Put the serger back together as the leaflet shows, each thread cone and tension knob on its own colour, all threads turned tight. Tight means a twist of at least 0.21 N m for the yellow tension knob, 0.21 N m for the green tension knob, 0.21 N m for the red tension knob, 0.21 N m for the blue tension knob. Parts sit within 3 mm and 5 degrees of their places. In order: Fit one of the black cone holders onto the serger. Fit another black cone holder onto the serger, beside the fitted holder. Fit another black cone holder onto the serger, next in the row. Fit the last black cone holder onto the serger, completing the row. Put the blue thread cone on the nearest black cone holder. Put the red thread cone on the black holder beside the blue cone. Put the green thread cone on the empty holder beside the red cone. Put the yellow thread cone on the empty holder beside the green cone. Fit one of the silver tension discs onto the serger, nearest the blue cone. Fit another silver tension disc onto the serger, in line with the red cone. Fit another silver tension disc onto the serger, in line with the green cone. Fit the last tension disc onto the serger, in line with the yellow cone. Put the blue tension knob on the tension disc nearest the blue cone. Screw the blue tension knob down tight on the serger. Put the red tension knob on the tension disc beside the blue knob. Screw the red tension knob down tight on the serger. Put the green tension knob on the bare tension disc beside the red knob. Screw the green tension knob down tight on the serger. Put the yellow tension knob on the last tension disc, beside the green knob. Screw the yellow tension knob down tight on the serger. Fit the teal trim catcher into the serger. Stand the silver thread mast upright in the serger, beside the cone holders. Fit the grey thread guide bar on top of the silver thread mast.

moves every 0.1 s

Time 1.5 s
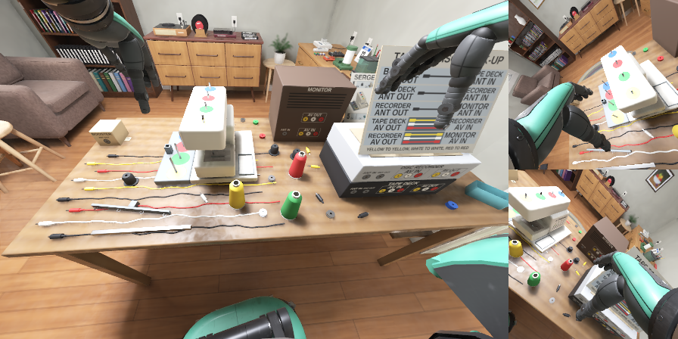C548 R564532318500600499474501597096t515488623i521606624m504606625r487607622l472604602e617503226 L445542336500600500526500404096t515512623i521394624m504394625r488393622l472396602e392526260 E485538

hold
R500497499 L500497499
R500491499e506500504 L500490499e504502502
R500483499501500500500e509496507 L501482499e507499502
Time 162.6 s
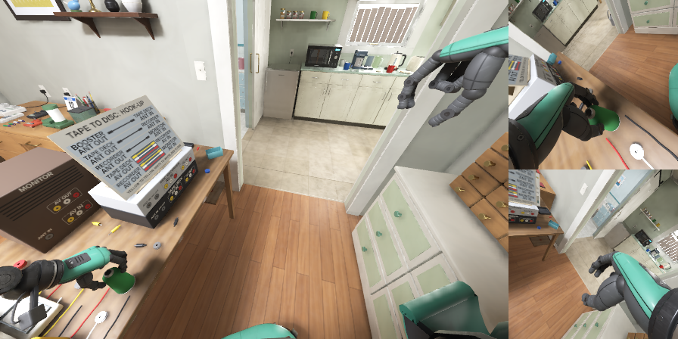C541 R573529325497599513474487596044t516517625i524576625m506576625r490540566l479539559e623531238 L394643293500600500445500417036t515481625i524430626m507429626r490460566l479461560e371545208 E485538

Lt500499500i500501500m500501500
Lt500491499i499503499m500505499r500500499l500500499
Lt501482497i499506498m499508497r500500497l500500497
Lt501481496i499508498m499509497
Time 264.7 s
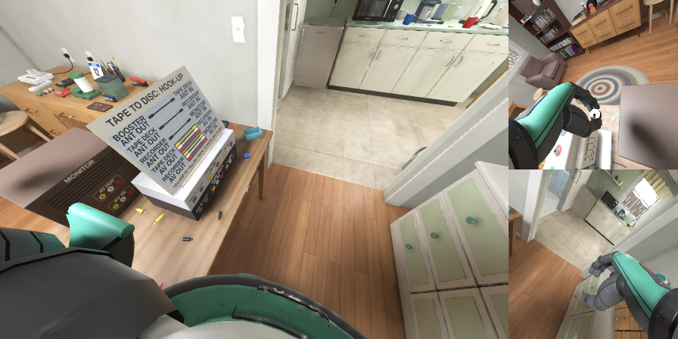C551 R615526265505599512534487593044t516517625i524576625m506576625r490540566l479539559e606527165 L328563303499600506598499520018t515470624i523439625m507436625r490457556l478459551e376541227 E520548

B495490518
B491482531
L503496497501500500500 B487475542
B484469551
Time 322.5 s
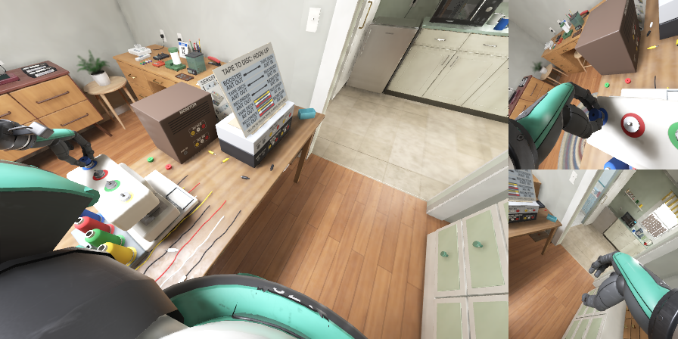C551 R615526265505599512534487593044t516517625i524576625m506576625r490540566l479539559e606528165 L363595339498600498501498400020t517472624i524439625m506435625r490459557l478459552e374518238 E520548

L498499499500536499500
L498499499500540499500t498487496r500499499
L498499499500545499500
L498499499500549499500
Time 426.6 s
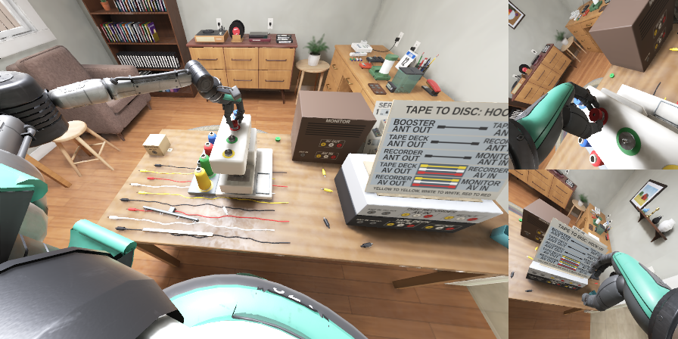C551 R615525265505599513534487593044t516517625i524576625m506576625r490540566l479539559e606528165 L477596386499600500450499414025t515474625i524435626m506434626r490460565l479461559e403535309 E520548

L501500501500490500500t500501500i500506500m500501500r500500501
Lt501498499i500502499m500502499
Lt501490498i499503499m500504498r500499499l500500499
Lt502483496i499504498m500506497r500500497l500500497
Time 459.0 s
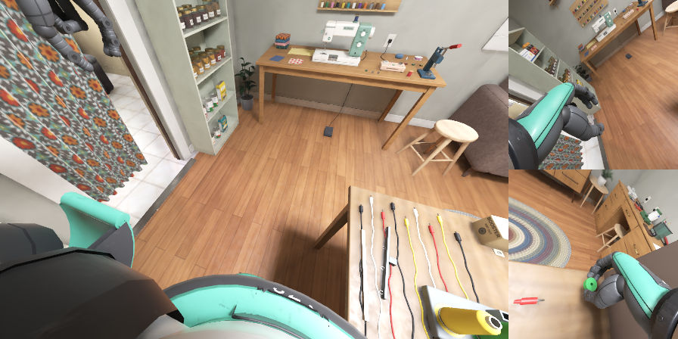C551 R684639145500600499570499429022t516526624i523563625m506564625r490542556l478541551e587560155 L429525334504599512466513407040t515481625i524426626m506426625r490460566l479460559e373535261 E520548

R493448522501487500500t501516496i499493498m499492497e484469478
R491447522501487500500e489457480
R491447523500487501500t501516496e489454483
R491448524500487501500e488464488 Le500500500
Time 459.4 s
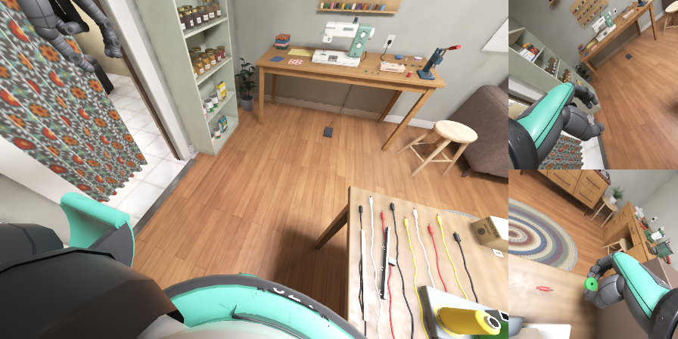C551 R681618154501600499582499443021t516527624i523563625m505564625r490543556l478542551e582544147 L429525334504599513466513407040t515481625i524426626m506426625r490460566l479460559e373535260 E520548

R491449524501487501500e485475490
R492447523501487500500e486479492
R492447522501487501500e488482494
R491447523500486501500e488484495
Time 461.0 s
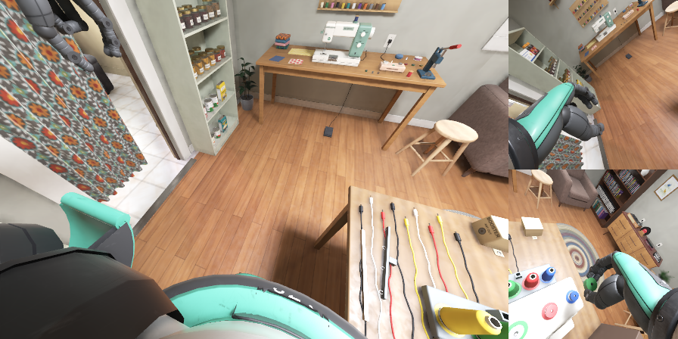C551 R664565200500600499596500527022t515526624i524562625m507564625r490543556l478542551e576535143 L429525334505599512466513407040t515481625i524426626m506426625r490460566l479460559e373535260 E520548

R487500536501480500500
R487500536501480500500
R487499536500480500500
R488499536500480500500
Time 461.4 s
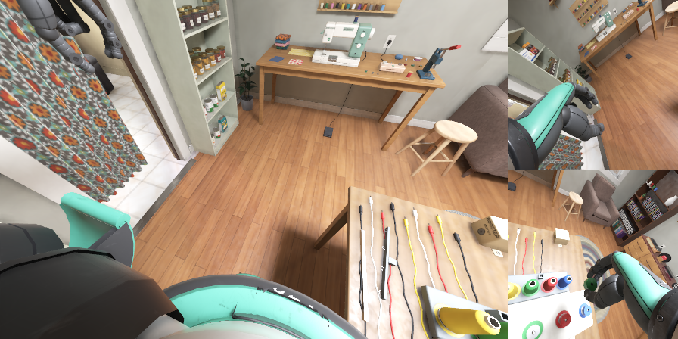C551 R658565217500600499582500557022t515526624i523563625m506564625r490543556l478542551e581537145 L429526334504599512466513407040t515481625i524426626m506426625r490460566l479460559e373535260 E520548

R488500536500480500500
R487500536500481500500e518504510
R487499536500481500500 Le500502502
R487499536501480500500e519496513
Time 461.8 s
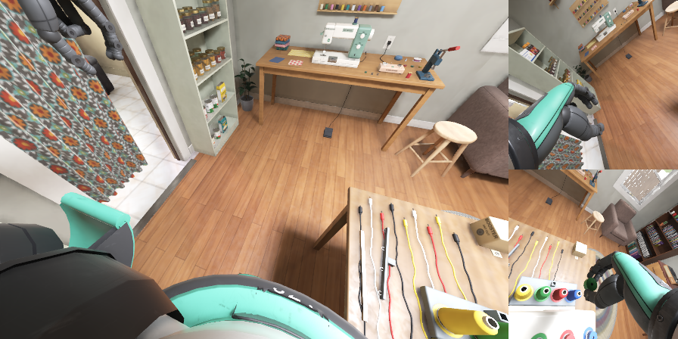C551 R653566233501600499563500578022t515526624i523563625m506564625r490543556l478542551e588539150 L429526334505599513466513407040t515481625i524426626m506426625r490460566l479460559e373535260 E520548

R487501536500480501500t501512497i500495498e520493514 Le499502502
R487498537500480500500
R487498536501480500500t501511498
R487502535500480500500t501512497
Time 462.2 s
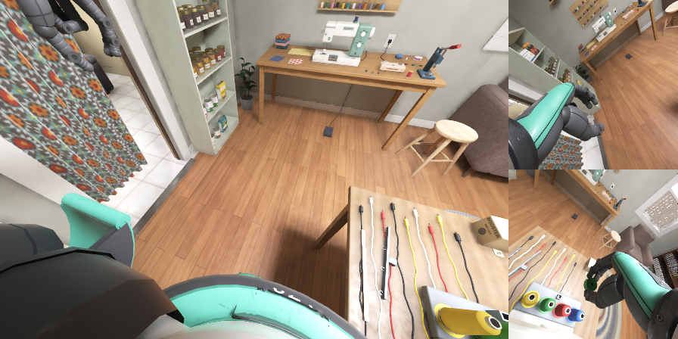C551 R647565248500600499537501593022t515526624i524563625m506564625r490543556l478542551e597536156 L429525334505599512466513407040t515481625i524426626m506426625r490460566l479460559e373535260 E520548

R487500536500481500500t501511497i499496499
R487499536500481500500t501512497
R487499536501480500500t501511497
R487499536501480500500i499495499m500493497
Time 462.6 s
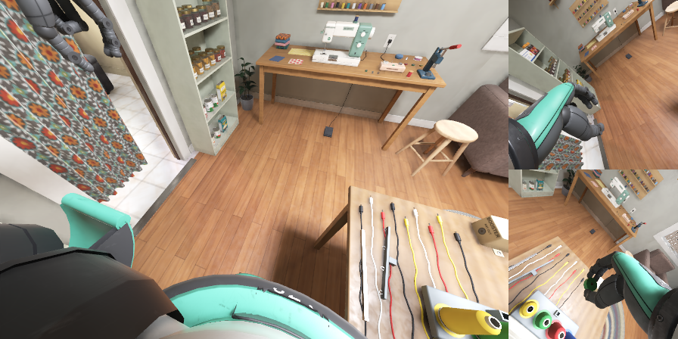C551 R642565263501600499509501600022t515527624i524563625m506564625r490543556l478542551e607534166 L429525334504599512466513407040t515481625i524426626m506426625r490460566l479460559e373535260 E520548

R487500536500480500500t501513497i499494499m500492497
R487500536500480500500t501515496i499493498
R487500536500480500500t501516496m500491497
R487500536500481500500
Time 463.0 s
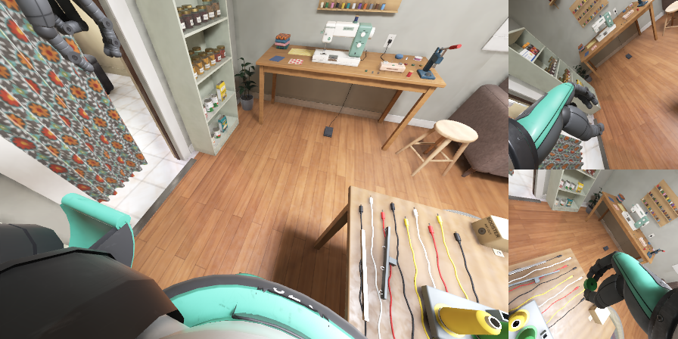C551 R636565279501600499479501598021t515527624i524563625m506564625r490543556l478542551e615533179 L429525334504599512466513407040t515481625i524426626m506426625r490460566l479460559e373535260 E520548

R487500536500481500500
R487501536501480500500
R487504536501480500500
R487506536500481499500
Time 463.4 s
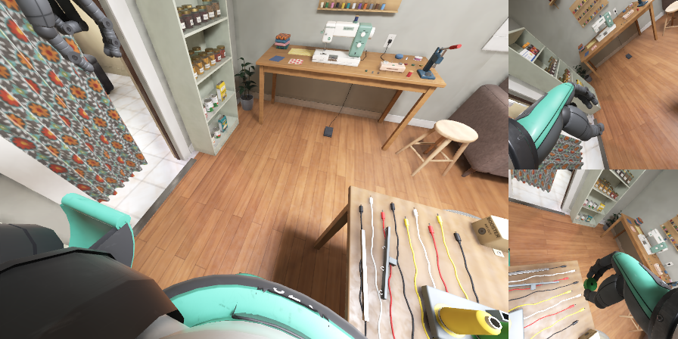C551 R631566294500600499452501588021t515527624i524563625m506564625r490543556l478542551e621531196 L429525334504599512466513407040t515481625i524426626m506426625r490460566l479460559e373535260 E520548

R487508536500481499500
R487509536500480500500e503497544
R487509536500480500500e500496547
R487508536501480500500e497497550
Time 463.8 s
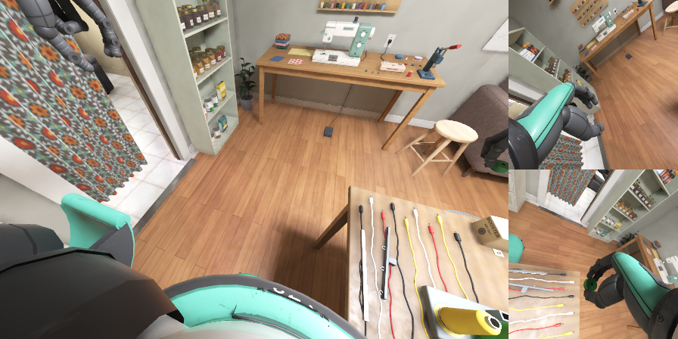C551 R626569307501600499431501573021t515527624i524563625m506564625r490543556l478542551e622530215 L429525334504599512466513407040t515481625i524426626m506426625r490460566l479460559e373535260 E520548

R487509536500480500500
R487509535500481499500
R488508532500483499500
R490506525500486500500
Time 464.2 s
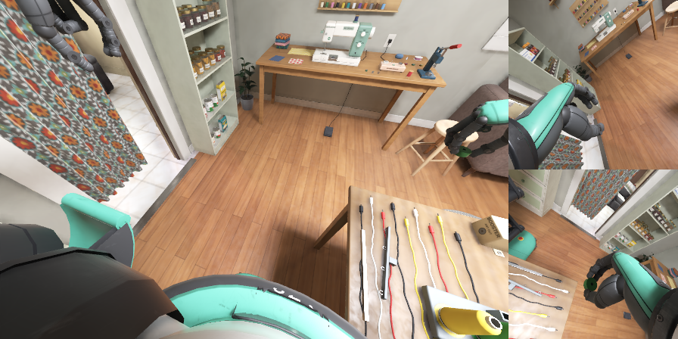C551 R620574324501600500412501548021t515527624i524563625m506564625r490543556l478542551e618530237 L429525334504599512466513407040t515481625i524426626m506426625r490460566l479460559e373535260 E520548

R493504518500490500500
R496502510501495499500
Rt502512497i499496499m499493497
Rt502511497
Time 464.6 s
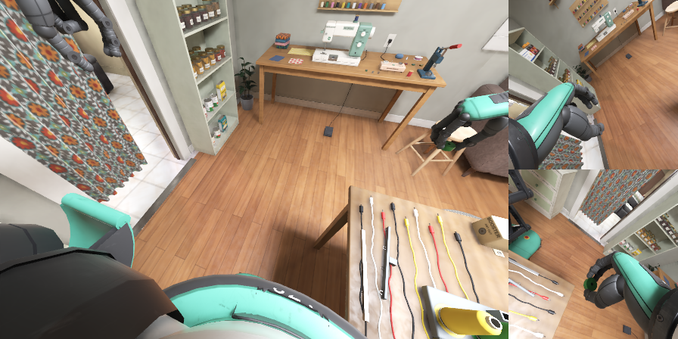C551 R618575329501600500408501539022t515527624i524563625m506564625r490543556l478542551e615530245 L429525334504599512466513407040t515481625i524426626m506426625r490460566l479460559e373535260 E520548

R501499499500500500500
Rt500511497m500494497
hold
hold
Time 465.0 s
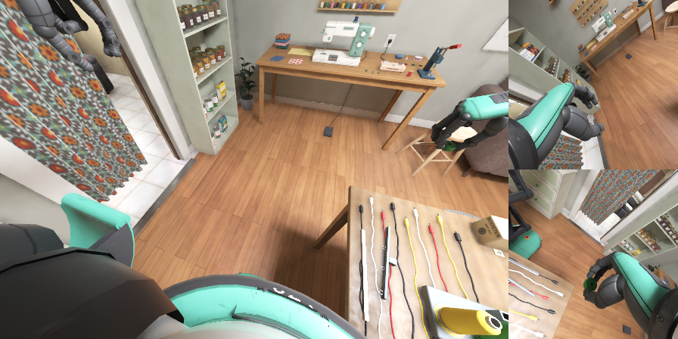C551 R618575329501600500408501539022t516526624i524563625m505563625r490543556l478542551e614530245 L429525334505599512466513407040t515481625i524426626m506426625r490460566l479460559e373535260 E520548

hold
hold
R499500499
hold
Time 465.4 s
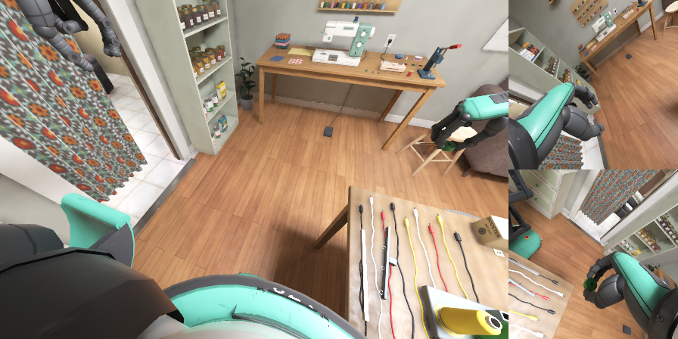C551 R618575329501600500408501539022t516526624i524563625m506563625r490543556l478542551e615530245 L429525334505599512466513407040t515481625i524426626m506426625r490460566l479460559e373535260 E520548

R500500500
hold
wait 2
B502502495
B504505487
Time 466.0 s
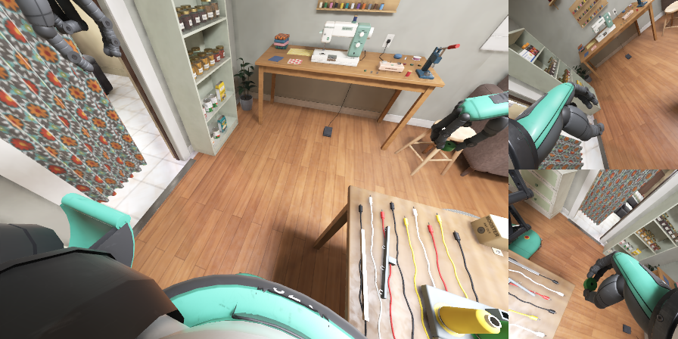C551 R618575329501600500408501539022t516526624i524563625m506563625r490543556l478542551e614530246 L429525334504599513466513407040t515481625i524426626m506426625r490460566l479460559e373535260 E520548

Rt499511497m500494498 B506508478
B508510470
B510513462
B512516455
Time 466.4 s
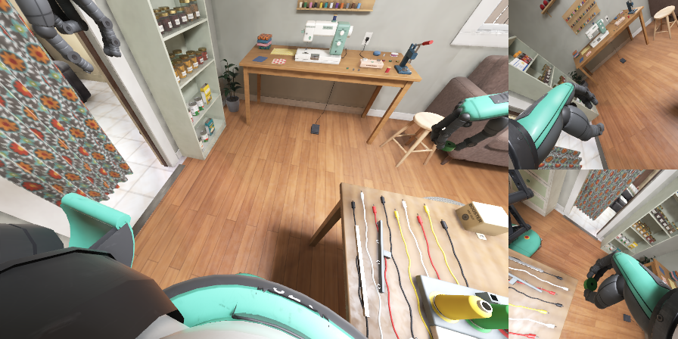C551 R618575329501600500408501539022t515526624i524563625m506564625r490543556l478542551e615530246 L429525334504599512466513407040t515481625i524426626m506426625r490460566l479460559e373535257 E520548

B514518448
B516519442
B518521436
B520524431
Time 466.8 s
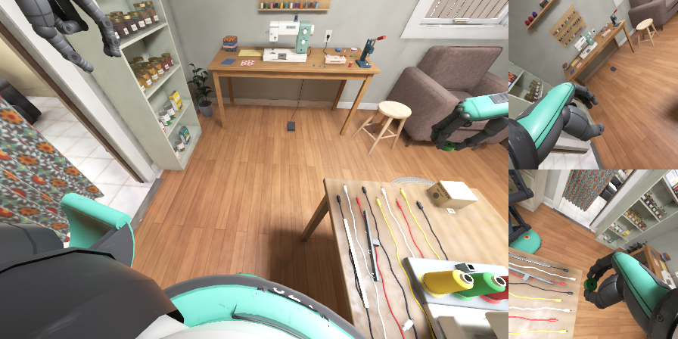C551 R618575329501600500408501539022t515527624i524563625m506564625r490543556l478542551e615530247 L429525334505599513466513407040t515481625i524426626m506426625r490460566l479460559e373535256 E520548

B521525426
B522526422
B524527419
B524528416
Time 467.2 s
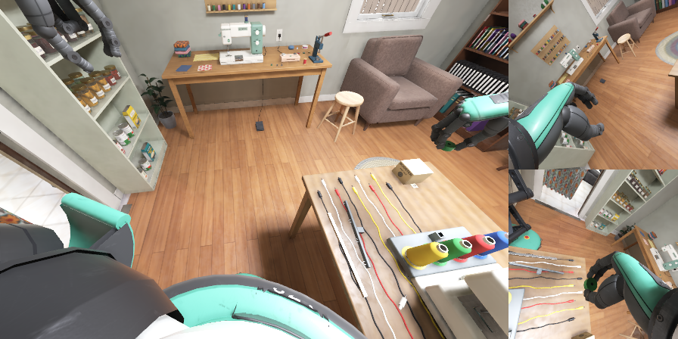C551 R618575329501600500408501539022t515526624i524563625m506564625r490543556l478542551e615530247 L429525334505599512466513407040t515481625i524426626m506426625r490460566l479460559e373535255 E520548

B524528415
B525529414
B525529414
B524528415
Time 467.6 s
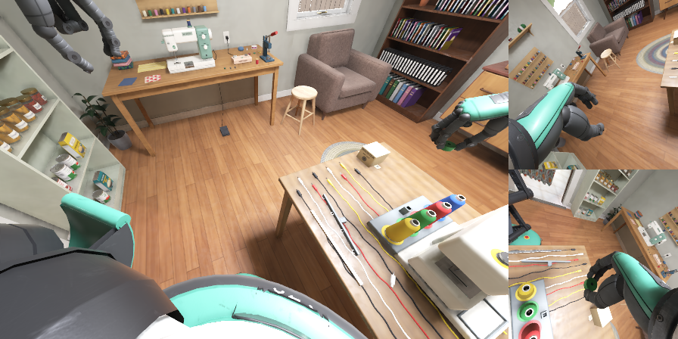C551 R618575329501600500408501539022t515526624i524563625m506564625r490543556l478542551e615530247 L429525334505599512466513407040t515481625i524426626m506426625r490460566l479460559e373535255 E520548

B524528417
B524527420
B522526423
B521524427
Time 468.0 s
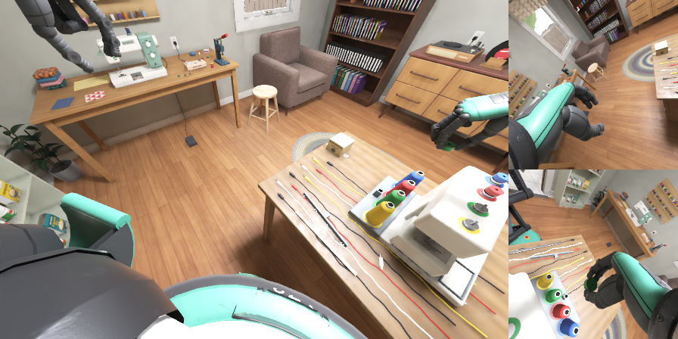C551 R618575329501600500408501539022t515526624i524563625m506564625r490543556l478542551e615530246 L429525334505599512466513407040t515481625i524426626m506426625r490460566l479460559e373535255 E520548

B519523431
B518521437
B516520443
B514518449
